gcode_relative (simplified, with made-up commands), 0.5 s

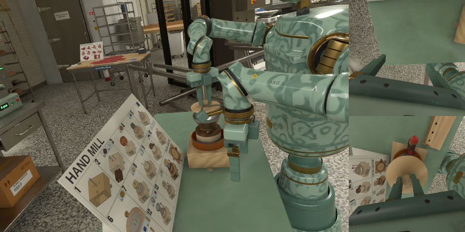R 385 -27 251, 0 -1 -100, -95 -32 0, 25. L 334 331 219, 0 0 -100, -39 -92 0, 108. Base. Camera 439 838 598, 7 -91 -41, -99 -2 -14

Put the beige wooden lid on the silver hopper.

T1 G91 G1 X-0.8 Y0.8 Z-6.8 A0.0 B0.0 C0.0 S13.7
